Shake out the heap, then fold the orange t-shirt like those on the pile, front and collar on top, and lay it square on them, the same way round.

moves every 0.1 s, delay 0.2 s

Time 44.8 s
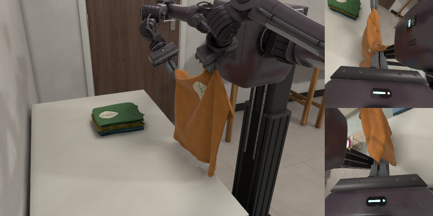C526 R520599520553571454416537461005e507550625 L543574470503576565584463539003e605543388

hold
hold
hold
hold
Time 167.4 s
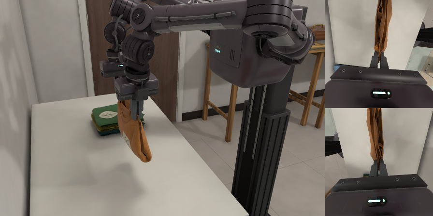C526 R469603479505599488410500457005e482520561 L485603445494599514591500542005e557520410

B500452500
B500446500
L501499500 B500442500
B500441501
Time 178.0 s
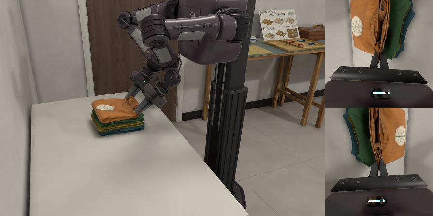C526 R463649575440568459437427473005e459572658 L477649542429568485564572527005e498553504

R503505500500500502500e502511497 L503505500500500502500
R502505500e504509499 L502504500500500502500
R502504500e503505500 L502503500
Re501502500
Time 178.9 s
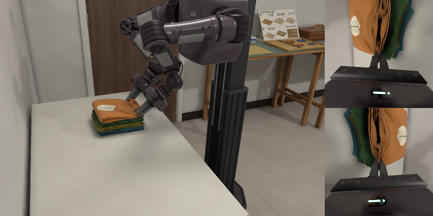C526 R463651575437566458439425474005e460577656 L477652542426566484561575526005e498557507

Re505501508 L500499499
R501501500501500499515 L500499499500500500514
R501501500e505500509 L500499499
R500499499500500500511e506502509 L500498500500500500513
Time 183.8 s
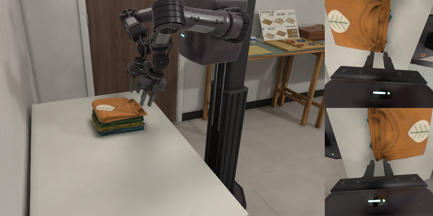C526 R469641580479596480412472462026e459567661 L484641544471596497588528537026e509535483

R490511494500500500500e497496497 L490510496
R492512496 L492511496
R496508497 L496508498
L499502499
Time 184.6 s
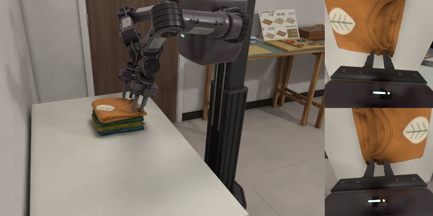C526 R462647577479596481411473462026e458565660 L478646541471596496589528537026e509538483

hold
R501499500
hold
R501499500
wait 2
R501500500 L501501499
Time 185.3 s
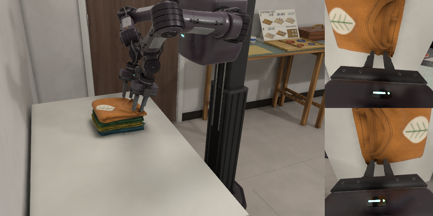C526 R462647577479596481411473463026e458565660 L478646541471596496589528537026e509538483

R501502499 L501503499
R501504499 L500504500
R501505499 L500504500
R500505499 L500505500
R500505499 L500505500
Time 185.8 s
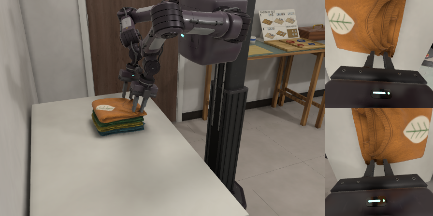C526 R462648577479596481411473462026e458566660 L477647541472596496589528537026e509539483

R501505499 L500504500
R501504499 L500504500
R501502499500500500494 L500503500500500500493
R501501499 L501502500
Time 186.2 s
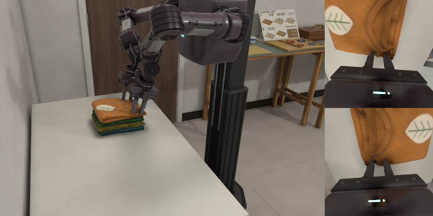C526 R462651577479596481411473462026e458567660 L477650541471596496589528537026e508541484

R502500500500500500493 L503501500
R503500500 L503500500
R503500500 L503499500500500500493
R503500500500500500493 L503499500
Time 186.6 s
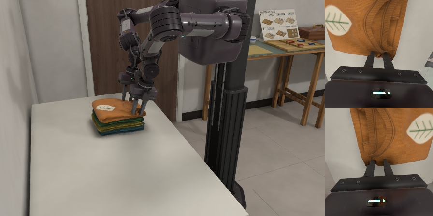C526 R462651577479596481411473462020e458567660 L477651542472596497589528537019e508542484

R503500501 L503499500500500501495
R503499501500500500496 L503500501
R503499500 L503500501500500500497
R503499500500500500497 L503499500
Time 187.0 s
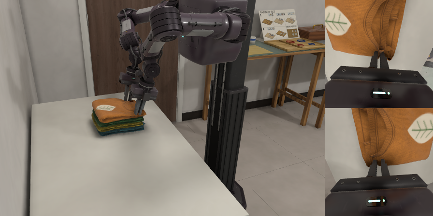C526 R463651577479596481411473463006e459568660 L478651542471596496589528537006e508542484

hold
hold
hold
hold
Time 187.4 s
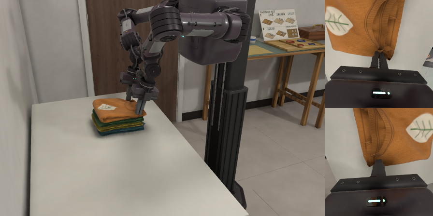C526 R463651577479596481411473462000e459568660 L478651542471596496589528537003e508542484

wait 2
R501494499500500501500
R502489499500500501507
R502489499
R502492499500500500517
R501494499
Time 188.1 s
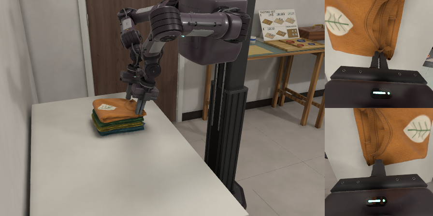C526 R463648577479596481411473463000e458566660 L478651542471596496589528537003e508542484

R501496499500500500515 L501500500
R502497498
hold
R502498499
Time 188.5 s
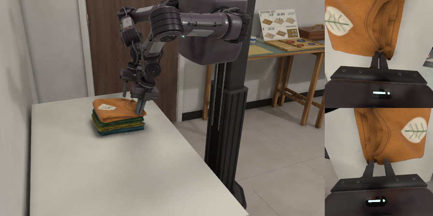C526 R463646577479596480411473463030e458566660 L478651542471596496589528537003e508542484

hold
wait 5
R502500499
hold
hold
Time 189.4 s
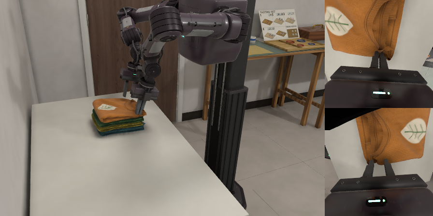C526 R464646576479596480411473463030e458566659 L478651542471596496589528537003e508542484

R501499500
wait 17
R501501499
R501503499
R501504499
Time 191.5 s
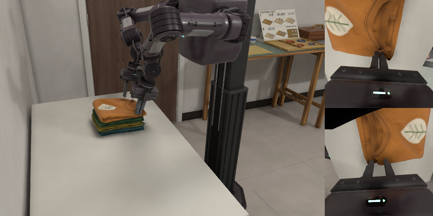C526 R464646576479596480411473463030e458566659 L478651542471596496589528537003e508542484

R500505499
R500505499
R501505499
R501504499
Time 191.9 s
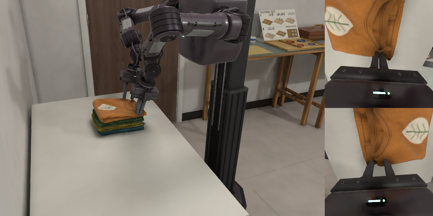C526 R463649576479596480411473463030e458567659 L478651542471596496589528537003e508542484

R500504499
R500505499
R500505499
R500504499500500501493
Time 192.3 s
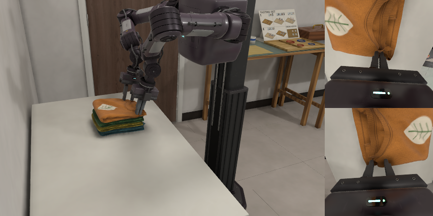C526 R463651576479596480411473463030e458568659 L478651542471596496589528537003e508542484

R500505498
R500500499500500500500
hold
R500500499500500500493
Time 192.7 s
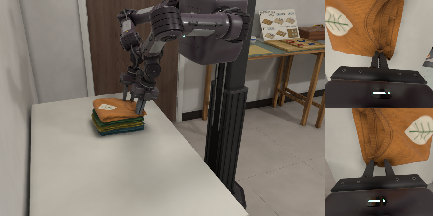C526 R463651576479596481411473462023e458568659 L478651542471596496589528537003e508542484

hold
R502499500500500501497
hold
hold
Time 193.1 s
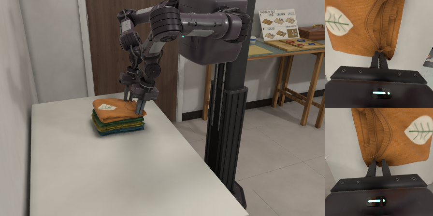C526 R463651576479596481412473462013e458568659 L478651542471596496589528537003e508542484

R501500499500500500495
hold
R501499500500500500497
hold
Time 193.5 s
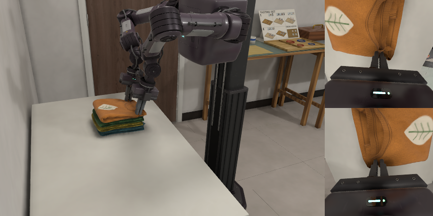C526 R463651576479596481412473462007e458568659 L478651542471596496589528537003e508542484

hold
hold
R501500499500500500497
hold
hold
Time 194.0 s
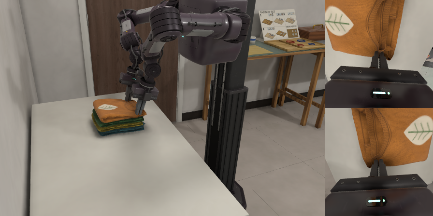C526 R463651576479596481412473462003e458568659 L478651542471596496589528537003e508542484

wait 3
R502497500 L502498500
R503496501 L503496500
R503496501 L504495500
R504496501500501501500 L504496501
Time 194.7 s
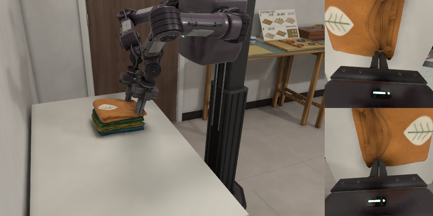C526 R463651576479596480411473462003e458568659 L478650542471596496589528537003e508541484

R505497501 L505497501500499500500
R505499501500500500500 L505499501
R506500502 L505500501
R506500502 L506501501
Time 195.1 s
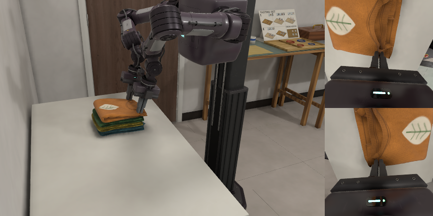C526 R465650576478596480411472463003e458568659 L480649543471596496588528538003e508541484

R506500502 L507501502
R505501502 L506501501
hold
L502500500
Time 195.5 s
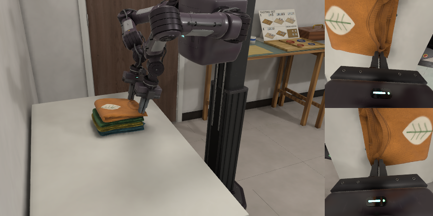C526 R467650577478596480411472463003e459568660 L482649543471596496588528538003e507541484

R502499500
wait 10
R500500499 L500500499
R499500498 L499500499
L499500499
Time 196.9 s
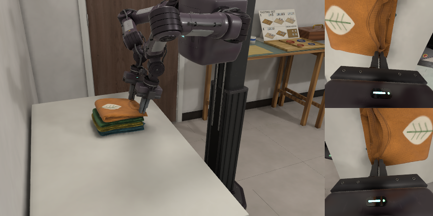C526 R467650578479596480411473463003e459568660 L482650543471596496588528538003e507542484

R499500499 L499500499500501500500
R500500499
hold
hold
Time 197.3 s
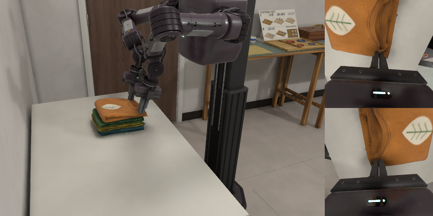C526 R466650577479596480411473463003e459568660 L481650543472596496589528537003e508542484

R502499500500500500510 L502499500500500500510
R503498500500500500512 L503498501500500500511
R503498501 L504498501
R503498501500500500519 L504498501500499501519
R503498501 L504498501
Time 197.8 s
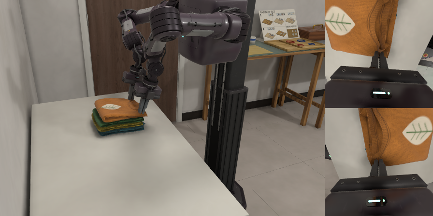C526 R466650577479596480411473463005e459568660 L482649543472596496589528537007e507542484

R503497500 L504498501
R503498500
hold
L501500500
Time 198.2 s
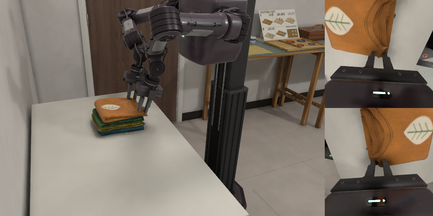C526 R467649578479596480411473463022e459568660 L483649544471596496588528538022e507541485

hold
R501498500500500500504 L502499500500500500504
R503494501 L503494500
R504488502501500501509 L505489500500500500509
R504484502 L506485500
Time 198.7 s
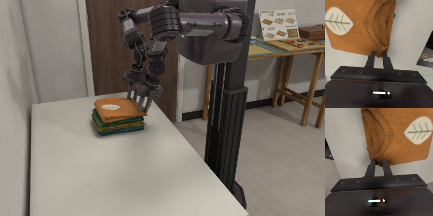C526 R468648578479596480411473463026e459568660 L483648544471596496588528538022e507541485

R504482502500500500508e496486499 L506482500501500500516e504487497
R503480504e497479501 L506481498
R501479506500500500507e499479503 L506480497500501500507
R500480506e500479505 L505480496
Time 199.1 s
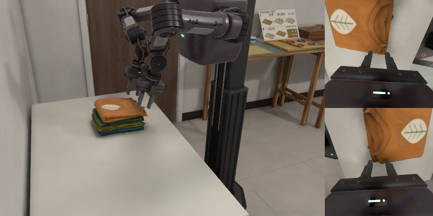C526 R469642579479596481411473463039e457562660 L485642544471596497588528538038e509536483

R499481507500500500504e502478507 L505481495500500500505
R498483507e504480508 L505484495
R499486506e504484507 L504487495
R500492503e501490504 L502491497
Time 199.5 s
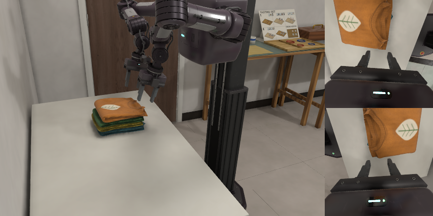C526 R468633582478596480411472463050e458553664 L487634542471596497589528537050e513530480

L502497498
hold
hold
R505502500501500498493 L504503502501500498493
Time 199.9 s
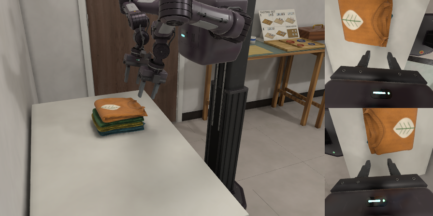C526 R467631584479596481411473463050e459550665 L487631541471596497589528537050e514529479

R509506500503499496500 L507507504502500495500
R511509500503499495500 L509510505502500494500
R512510500503500494500 L509511506502500494500
R511512500503500494493 L509512506503500495493
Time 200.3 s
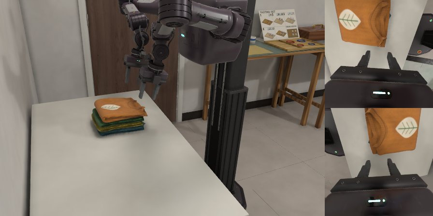C526 R470633584483597483411477461044e458551663 L489633542476597498590523538044e514531479

R511513500502500494500 L508513505503500495500
R510514500502500495493 L507514504502500495493
R508516500502500497500 L506516504501500496500
R505518499501500499493 L503519503501500498493
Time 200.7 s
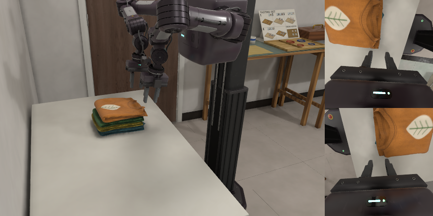C526 R474638584492599487409487461030e456554660 L492639545485599502591513538030e512536479

R503521499 L501521502
R502524499500500500493 L501523501500500501493e495514504
R501524499 L501524500e495514505
R501518499500500500494 L501519500500500500494e498512501
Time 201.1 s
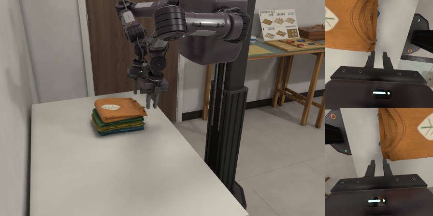C526 R475648584494599488409490461016e456559658 L493648546487599503592510539016e510543481

R501510498 L500511500e499509500
R499504498500500500497 L498505498500500500497e499503501
R496501497 L496502497
R494499497 L495499497500500500497
